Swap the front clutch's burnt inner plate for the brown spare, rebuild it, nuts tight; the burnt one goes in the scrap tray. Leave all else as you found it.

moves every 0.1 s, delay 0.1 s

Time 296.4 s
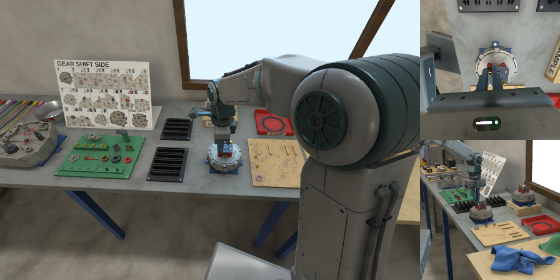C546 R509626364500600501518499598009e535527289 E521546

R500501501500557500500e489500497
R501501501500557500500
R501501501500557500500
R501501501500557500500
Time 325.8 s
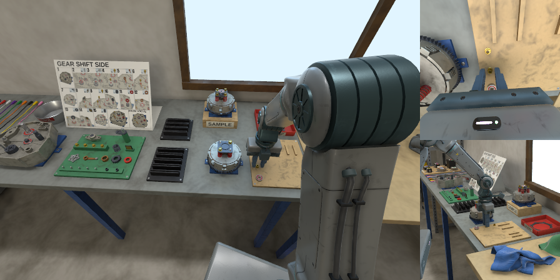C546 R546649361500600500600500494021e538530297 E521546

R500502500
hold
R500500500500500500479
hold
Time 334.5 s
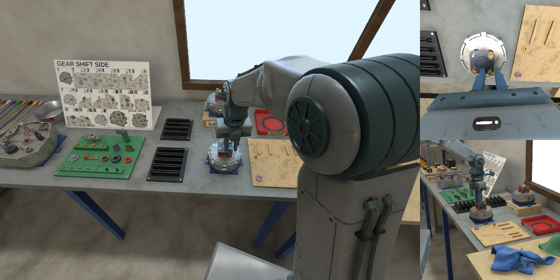C546 R518626363500600501595500530021e534526286 E521546

R500499500500440500500
R500500500500439499500
R501500499500440499500e504500501
R500500500500440500500
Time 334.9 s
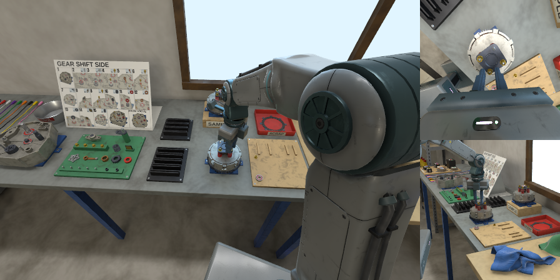C546 R518626363500600501536499593021e537526287 E521546

R500500500500440500500
R500500500500440500500
R500500500500440500500
R500500500500444500500
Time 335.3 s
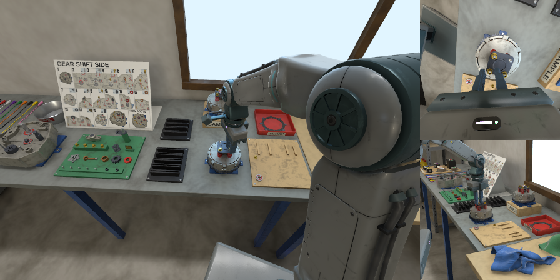C546 R518626363500600501450499586021e540526288 E521546

R501500500500450500500
R500500500501465500479
R500500500501484500500
hold
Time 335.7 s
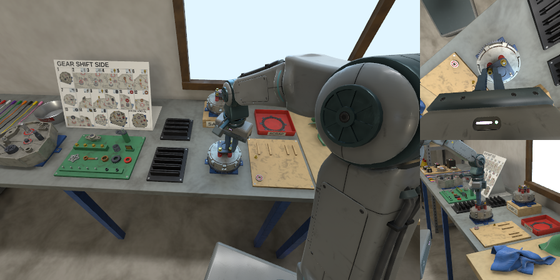C546 R518626363500600501413499550009e542526288 E521546

hold
R500500499500513500500
R500500499500537500500
R500500500500554500500
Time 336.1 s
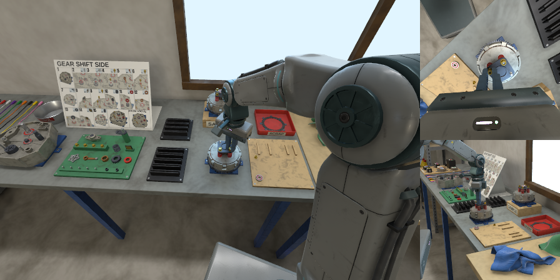C546 R518626363500600501428499569009e541526288 E521546

R500500500500560501500e489500498
R500500500500560501500
R500500500500560500500
R500500500500560500500
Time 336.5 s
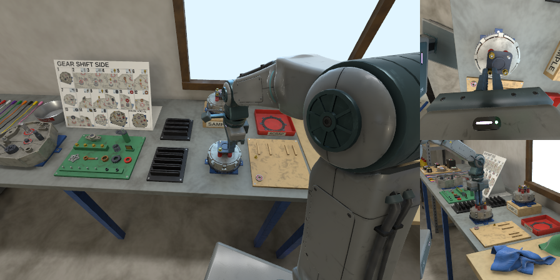C546 R518626363500600501508499600009e537526287 E521546

R500500500500560501500
R500500501500560501500
R500500501500560500500
R500500501500560500500
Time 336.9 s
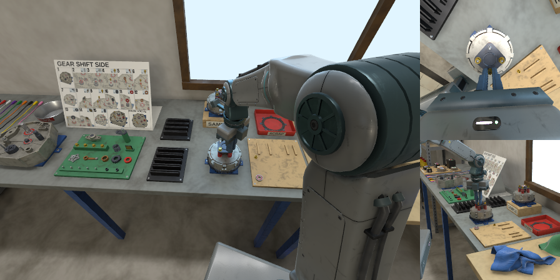C546 R518626363500600501583499556009e534526287 E521546

R500500501500560501500
R500500501500561501500
R500500501500561500500e489501497
R500500501500560500500
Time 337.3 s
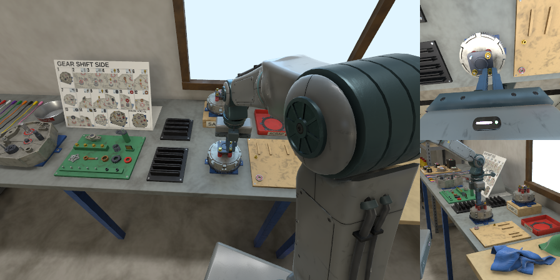C546 R518626363500600501595500470009e531526286 E521546

R501500501500560500500
R501500501500560500500
R501500501500560500500
R501500501500560500500
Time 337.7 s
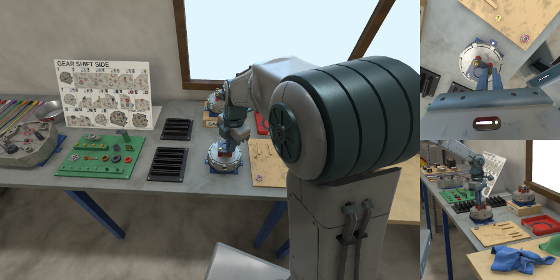C546 R518626363500600501537501407009e527527285 E521546

R501500501500560500500
R501500501500560500500e487502497
R501500500500560500500
R501500500500557500500
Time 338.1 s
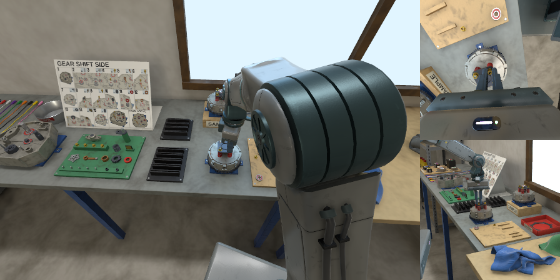C546 R518626363500600501451500413009e522528284 E521546

R501500500500550500500
R501500500500535500500
R501499500500516500500
hold
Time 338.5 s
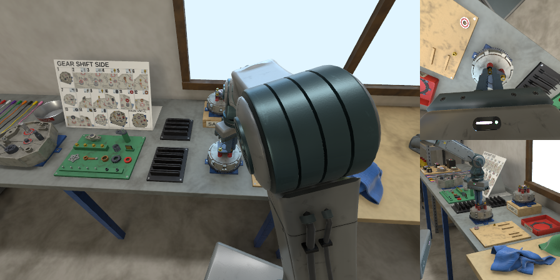C546 R518626363500600501414500449009e519528284 E521546

hold
R501499500500500500512
hold
hold
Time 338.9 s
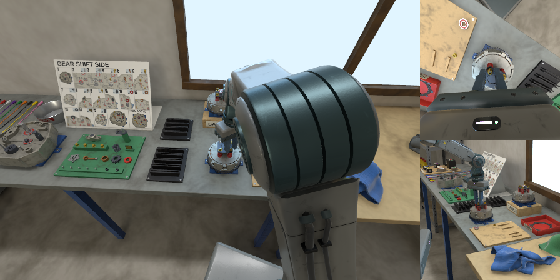C546 R518626363500600501414500450021e519528284 E521546

hold
R500501500500496500500
R500501500500475500500
R500500500500453500500
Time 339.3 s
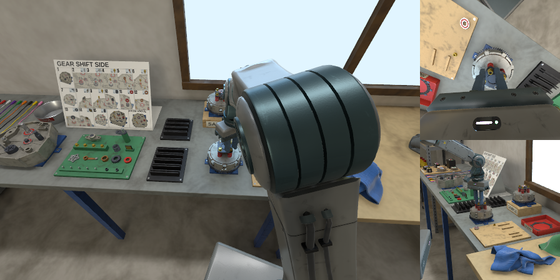C546 R518626363500600501422500437021e520528284 E521546

R500499500501442500500
R500499499501440500500
R500500499500440499500
R500500500500440499500
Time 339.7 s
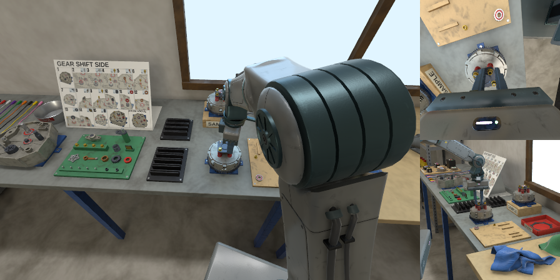C546 R518626363500600501498501400021e526527285 E521546

R500500501500440500500e507499502
R500500500500440500500
R500500500500440500500
R500500500500440500500
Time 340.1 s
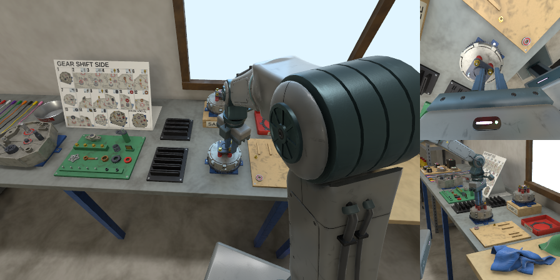C546 R518626363500600501577501436021e529526285 E521546

R501500500500440499500
R500500500500440499500
R500499499500440500500
R500499500500440500500
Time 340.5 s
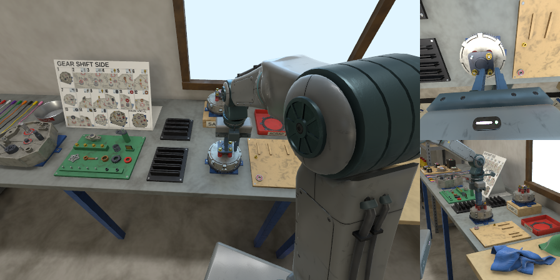C546 R518626363500600501598500520021e533526286 E521546

R500500500500440500500
R500500500500440500500
R501500500500440499500e504500501
R501500499500440499500
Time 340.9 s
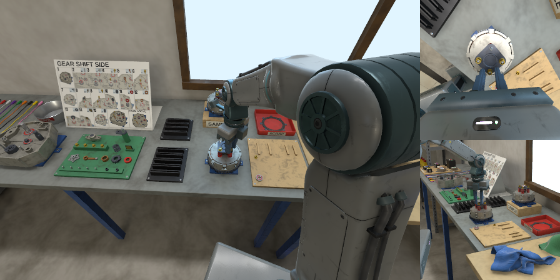C546 R518626363500600501546499589021e536526287 E521546

R499500500500440500500
R501500500500440500500
R501500500500440500500
R500500500500441500500
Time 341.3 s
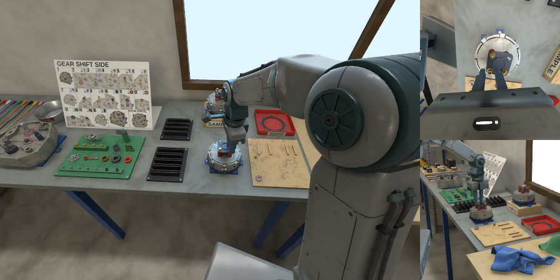C546 R518626363500600501460499592021e540526288 E521546

R500500500500447500500
R500500500500456500479
R500500499500474500500
R500500500
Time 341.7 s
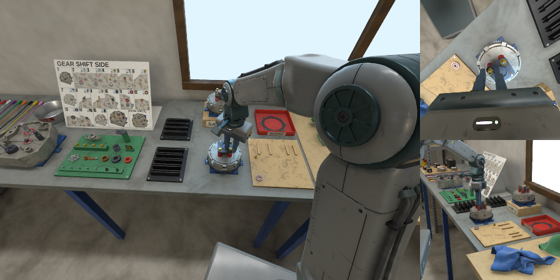C546 R518626363500600501414499551009e542526289 E521546

hold
R500500500500504500500
R500500500500525500500
R500500500500547500500
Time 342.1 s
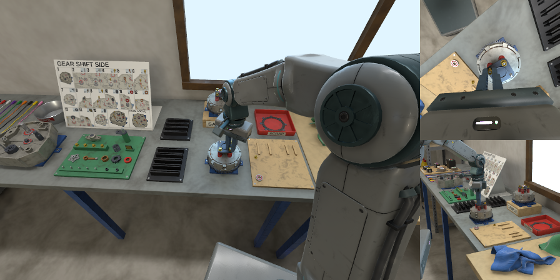C546 R518626363500600501422499562009e542526289 E521546

R500500500500558500500
R500500500500560500500
R500500500500560500500e489500496
R500500500500560500500
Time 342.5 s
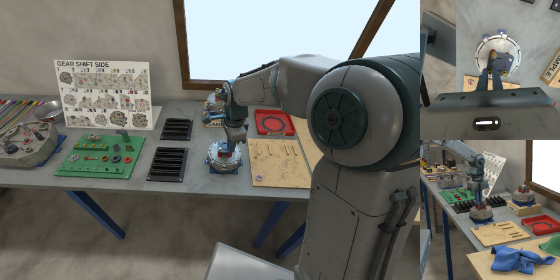C546 R518626363500600501497499600009e538526288 E521546

R500500500500560500500
R500500500500560501500
R500500501501560500500
R500500501500560500500
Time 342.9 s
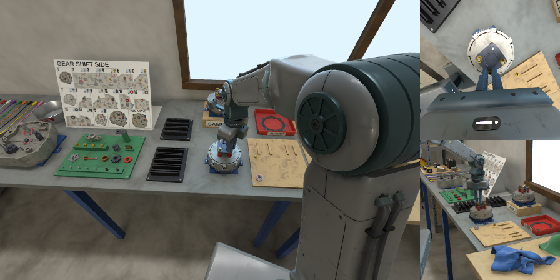C546 R518626363500600501576499565009e535526287 E521546

R500500501500560501500
R500500501500560501500
R500499501500560500500
R500499501500560500500
